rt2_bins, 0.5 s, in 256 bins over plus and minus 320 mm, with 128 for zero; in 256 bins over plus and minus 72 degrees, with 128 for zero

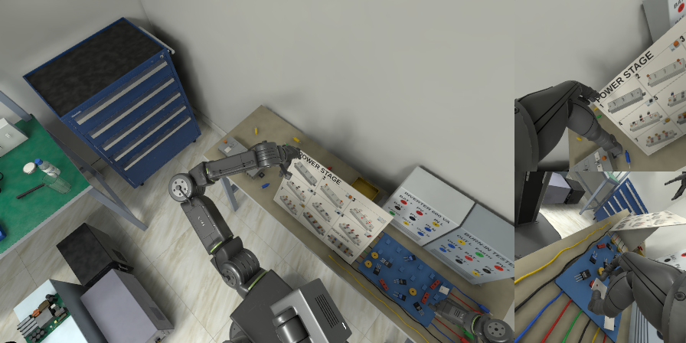R 450 -354 68, 12 0 -99, -9 100 -1, 11, tips 15 22 91, 15 54 92, 6 37 54, -8 35 49, -18 34 44. L 448 330 313, 0 0 -100, -100 0 0, 81, tips 13 10 103, 18 -89 104, 3 -90 105, -11 -90 102, -24 -88 86. Base. Camera 44 30 1211, 30 36 -88, 69 -73 -7

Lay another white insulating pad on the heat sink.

0 104 128 133 128 128 128 255 128 128 128 128 128 128 128 128 128 128 128 128 128 128 128 128 128 128 128 128 128 0 128 128 128 128 128 128 128 128 128 128 128 128 128 128 128 128 128 128
